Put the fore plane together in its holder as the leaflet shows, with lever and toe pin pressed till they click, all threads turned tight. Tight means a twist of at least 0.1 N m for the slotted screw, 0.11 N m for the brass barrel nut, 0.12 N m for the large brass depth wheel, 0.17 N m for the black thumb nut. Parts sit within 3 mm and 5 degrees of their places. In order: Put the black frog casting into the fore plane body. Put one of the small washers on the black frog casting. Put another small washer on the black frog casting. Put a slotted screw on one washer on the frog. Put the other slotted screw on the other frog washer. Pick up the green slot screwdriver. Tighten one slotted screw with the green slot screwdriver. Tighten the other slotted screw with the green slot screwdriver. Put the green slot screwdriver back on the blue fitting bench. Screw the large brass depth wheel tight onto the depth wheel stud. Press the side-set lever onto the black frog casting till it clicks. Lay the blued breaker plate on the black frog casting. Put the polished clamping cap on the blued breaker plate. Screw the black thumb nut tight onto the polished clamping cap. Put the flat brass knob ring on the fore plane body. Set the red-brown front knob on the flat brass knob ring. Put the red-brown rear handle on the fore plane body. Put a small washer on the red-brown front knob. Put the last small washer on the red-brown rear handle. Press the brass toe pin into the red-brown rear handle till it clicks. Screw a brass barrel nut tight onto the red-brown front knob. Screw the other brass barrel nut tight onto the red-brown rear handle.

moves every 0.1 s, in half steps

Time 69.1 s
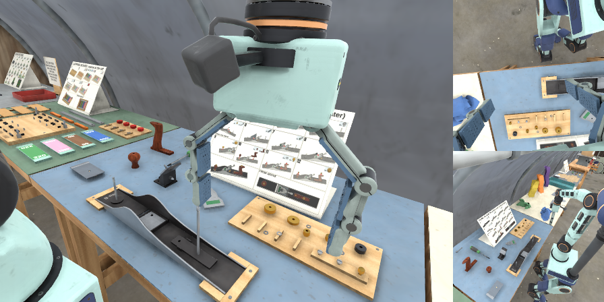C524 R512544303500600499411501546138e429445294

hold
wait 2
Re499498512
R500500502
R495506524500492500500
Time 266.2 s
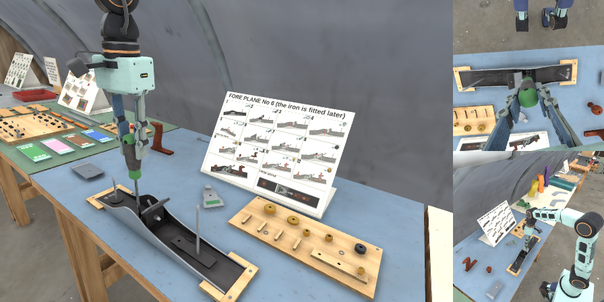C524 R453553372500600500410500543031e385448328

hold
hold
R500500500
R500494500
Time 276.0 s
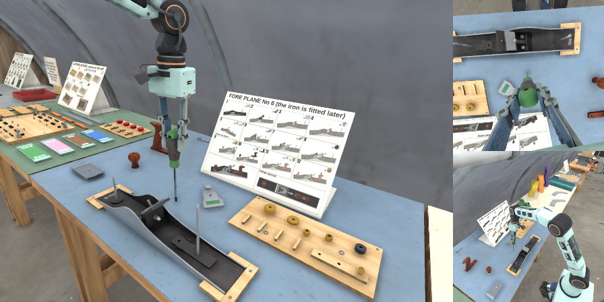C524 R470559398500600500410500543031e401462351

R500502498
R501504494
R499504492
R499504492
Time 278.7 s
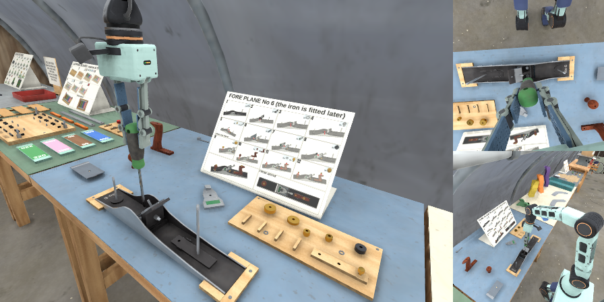C524 R455547374500600501410500543031e385448328

R490516483
hold
hold
hold
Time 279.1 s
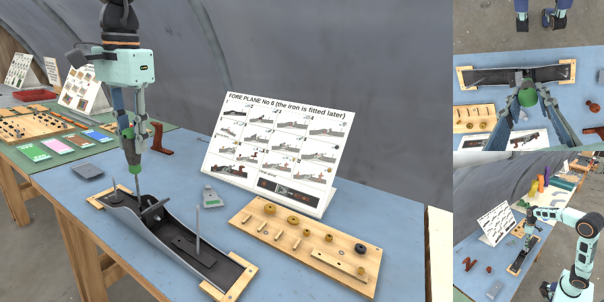C524 R454550371500600500410500543031e384448327

R497508496500494500500
R493514489500488500500
R495514491
R498510498
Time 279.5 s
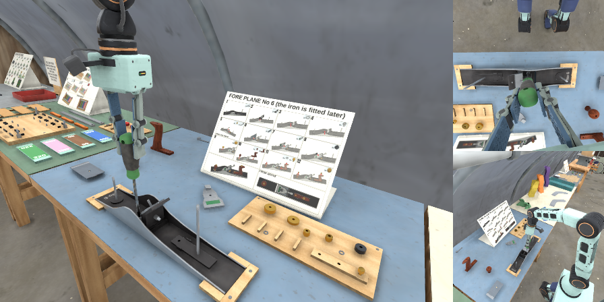C524 R453552370500600500407500538031e384448326

R500512502
R500512500
hold
hold
hold
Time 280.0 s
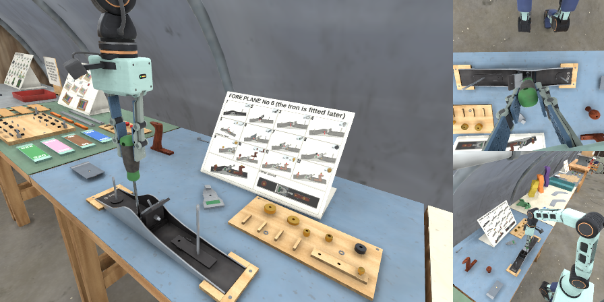C524 R453553370500600500407500538031e384448327

R500500500
R500496500
hold
R502498502
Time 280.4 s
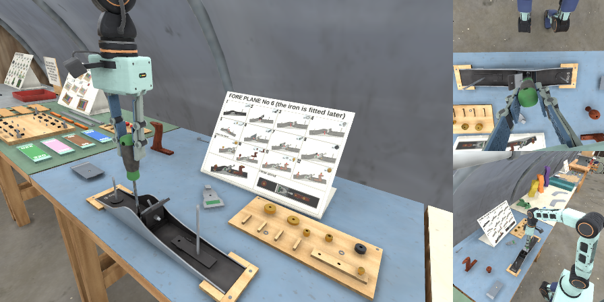C524 R453553370500600500407500538031e384448327

R502504502
R500510500
hold
hold
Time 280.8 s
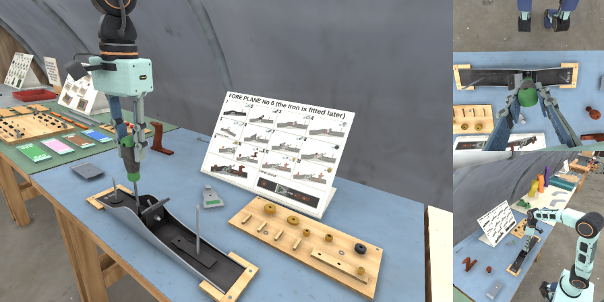C524 R453554370500600500407500538031e385448327

hold
R502504500498544500500
R502504500498588500500
R502504498498602500500
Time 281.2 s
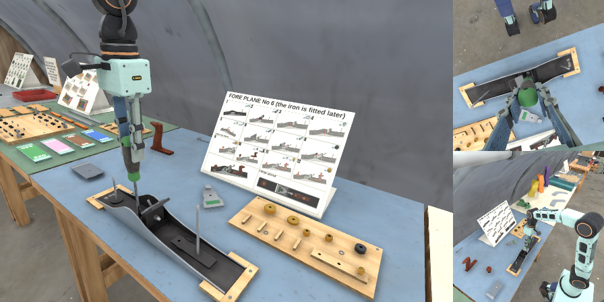C524 R453554370500600500424500565031e384448328

R502504498500604500500
R502504498500604502500
R502504498498604502500
R502504498498604500500e492502515
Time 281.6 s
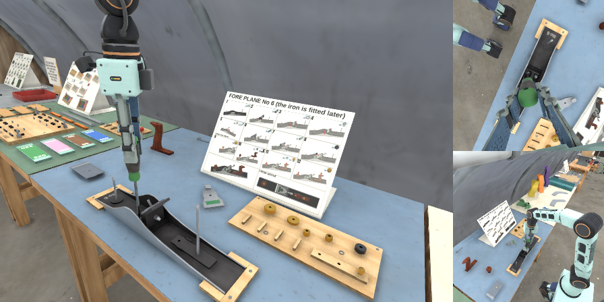C524 R454554370500600500503500600031e384449329

R500504496500604500500
R500504496500604500500
R500504498498604502500
R500504498498604502500
